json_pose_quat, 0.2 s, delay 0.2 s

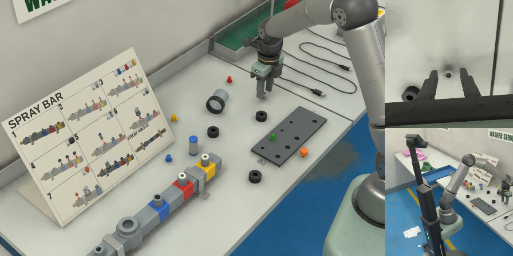R 490 -244 32, 0 0 -100, -20 -98 0, 39. Base. Camera 47 1017 1047, 36 -65 -67, -87 -49 0
{"arm": {"position": [0.490, -0.244, 0.032], "rotation": [0.001, -0.995, 0.100, 0.000], "gripper": 0.039}, "base": [0.000, 0.000, 0.000]}

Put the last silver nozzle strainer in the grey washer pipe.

{"arm": {"position": [0.489, -0.244, 0.033], "gripper": 0.015}}
